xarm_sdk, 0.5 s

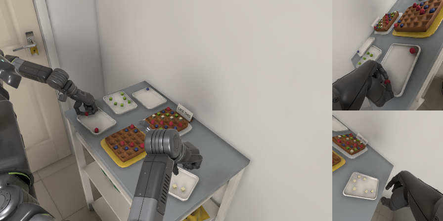R 491 -281 174, 0 0 -100, 98 18 0, 12, tips 15 27 125, 15 66 126, 6 44 74, -10 40 66, -22 39 60. L 366 295 7, -6 3 -100, -95 29 7, 5, tips 18 -32 107, 18 -59 108, 7 -43 70, -10 -41 62, -21 -39 56. Base. Camera 145 -672 827, 44 63 -63, 85 -53 6
right.set_servo_cartesian([491.3, -280.6, 173.9, -179.9, -0.2, 100.3])
right.set_gripper_position(110)
right.move_thumb(15.0, 27.3, 124.6)
right.move_index(15.1, 65.8, 125.6)
right.move_middle(6.2, 43.7, 74.2)
right.move_ring(-9.7, 40.1, 65.9)
right.move_little(-21.6, 39.2, 59.6)
left.set_servo_cartesian([366.1, 295.4, 7.5, 176.2, 0.4, -107.0])
left.set_gripper_position(40)
left.move_thumb(17.7, -31.8, 106.6)
left.move_index(18.2, -59.4, 108.0)
left.move_middle(6.6, -43.2, 69.8)
left.move_ring(-9.8, -40.8, 62.1)
left.move_little(-20.9, -39.3, 56.4)
base.move(0.0, 0.0, 0.0)

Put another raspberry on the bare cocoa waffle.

right.set_servo_cartesian([491.2, -280.4, 174.0, -179.9, -0.2, 100.3])
right.set_gripper_position(109)
right.move_thumb(15.2, 27.7, 124.4)
right.move_index(15.3, 65.9, 125.6)
right.move_middle(6.2, 43.6, 74.2)
right.move_ring(-9.7, 40.1, 66.1)
right.move_little(-21.3, 39.3, 59.8)
left.set_servo_cartesian([366.6, 285.4, 32.5, 176.4, 0.3, -106.3])
left.set_gripper_position(25)
left.move_thumb(17.7, -32.7, 106.0)
left.move_index(18.4, -58.2, 107.0)
left.move_middle(6.6, -43.2, 70.5)
left.move_ring(-10.1, -41.3, 61.4)
left.move_little(-20.9, -40.2, 55.8)
base.move(-0.1, -0.1, 0.0)
